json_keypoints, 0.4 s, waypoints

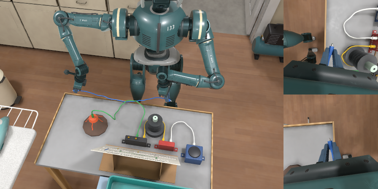R 221 -510 79, 0 -36 -93, -100 -4 1, 14. L 297 70 122, 13 21 -97, 95 -30 6, 14. Base. Camera 1208 -28 1393, -59 -4 -80, -5 100 -1
{"right": {"points": [220.9, -466.2, 190.3, 237.7, -509.3, 78.4, 204.1, -510.5, 78.8]}, "left": {"points": [281.8, 45.0, 238.3, 313.4, 65.1, 123.0, 281.4, 75.1, 120.9]}, "base": [0.0, 0.0, 0.000]}

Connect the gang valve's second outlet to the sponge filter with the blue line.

{"right": {"points": [226.3, -407.3, 234.8, 232.9, -437.1, 118.3, 215.1, -445.8, 121.3]}, "left": {"points": [290.2, 107.4, 308.3, 307.0, 85.9, 191.1, 290.1, 96.2, 188.5]}, "base": [-0.1, 0.0, 0.000]}
